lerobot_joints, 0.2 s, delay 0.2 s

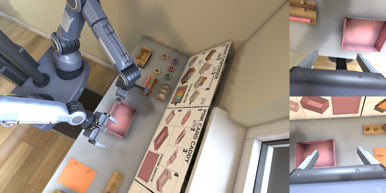R joints -35 21 -14 118 128 -29 -120, 471 -110 909, 50 1 -87, 2 -100 0, 110. L joints -23 32 -6 93 -14 71 26, 439 104 910, -15 0 -99, 1 -100 0, 110. Torso joints 430. Base. Camera 604 -171 1684, -7 37 -93, 91 41 9
{"right_j1.pos": -34.9, "right_j2.pos": 20.7, "right_j3.pos": -14.2, "right_j4.pos": 118.3, "right_j5.pos": 127.8, "right_j6.pos": -28.9, "right_j7.pos": -120.0, "right_grip.pos": 100, "left_j1.pos": -23.0, "left_j2.pos": 32.2, "left_j3.pos": -5.5, "left_j4.pos": 92.7, "left_j5.pos": -13.7, "left_j6.pos": 70.5, "left_j7.pos": 26.4, "left_grip.pos": 100, "t1.pos": 429.6, "forward.pos": 0.0, "left.pos": 0.0, "turn_left.pos": 0.0}

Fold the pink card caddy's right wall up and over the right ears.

{"right_j1.pos": -27.4, "right_j2.pos": 16.2, "right_j3.pos": -6.6, "right_j4.pos": 111.1, "right_j5.pos": 144.5, "right_j6.pos": -43.4, "right_j7.pos": -139.3, "right_grip.pos": 100, "left_j1.pos": -25.3, "left_j2.pos": 23.6, "left_j3.pos": -6.4, "left_j4.pos": 97.4, "left_j5.pos": -17.6, "left_j6.pos": 67.1, "left_j7.pos": 28.0, "left_grip.pos": 100, "t1.pos": 429.5, "forward.pos": 0.0, "left.pos": 0.0, "turn_left.pos": 0.0}
